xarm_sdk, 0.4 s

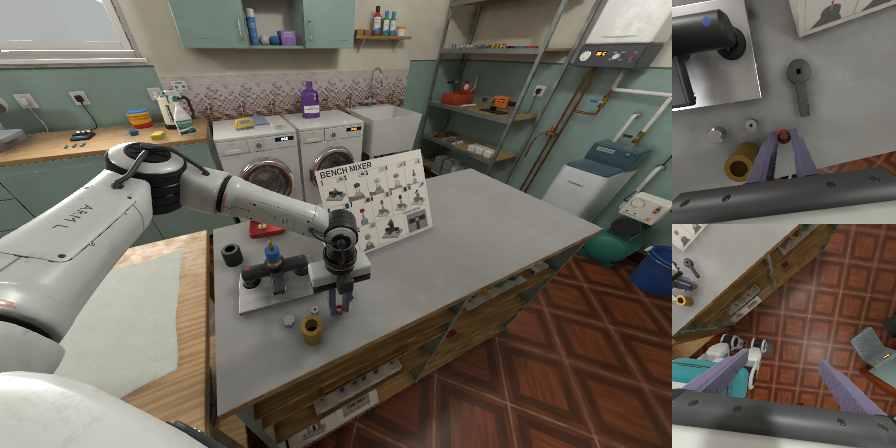R 290 -332 431, 0 0 -100, 0 -100 0, 128. L 450 147 32, 0 0 -100, 65 -76 0, 24. Base. Head 22 38. Camera 150 33 554, 73 30 -61, 38 -93 0
right.set_servo_cartesian([290.3, -332.1, 430.8, -180.0, 0.0, -0.1])
right.set_gripper_position(850)
left.set_servo_cartesian([449.6, 147.4, 31.5, -179.8, 0.0, 40.2])
left.set_gripper_position(159)
base.move(0.0, 0.0, 0.0)
head.move(22.3, 37.9)

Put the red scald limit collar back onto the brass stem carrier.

right.set_servo_cartesian([290.1, -332.1, 430.8, -180.0, 0.0, -0.1])
left.set_servo_cartesian([457.6, 191.2, 101.3, -179.7, 0.0, 40.1])
left.set_gripper_position(127)
base.move(-0.2, 0.0, 0.0)
head.move(22.2, 37.9)
